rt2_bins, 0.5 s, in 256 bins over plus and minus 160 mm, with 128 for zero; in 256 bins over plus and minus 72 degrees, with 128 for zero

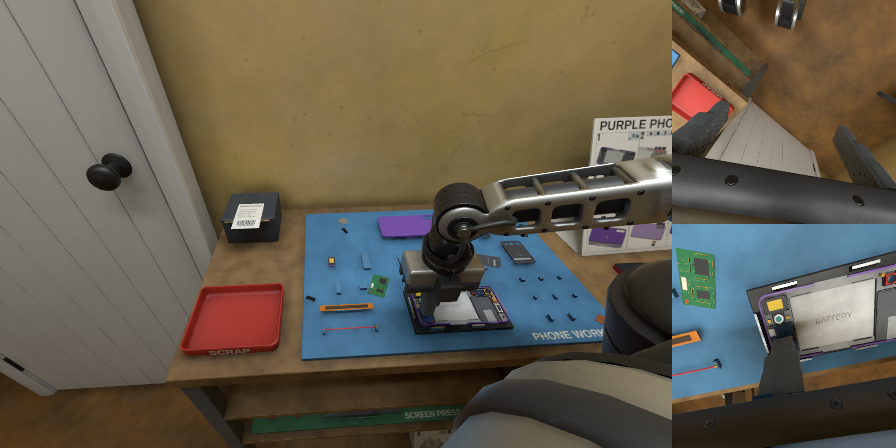R 259 -348 45, 0 0 -100, -53 -85 0, 0. L 300 150 305, 0 0 -100, 0 100 0, 110. Base. Head -35 39. Camera 110 -49 477, 63 -44 -64, -57 -82 0

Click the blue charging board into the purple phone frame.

0 127 128 120 128 128 128 255 128 128 128 128 128 128 0 128 128 128 128 128
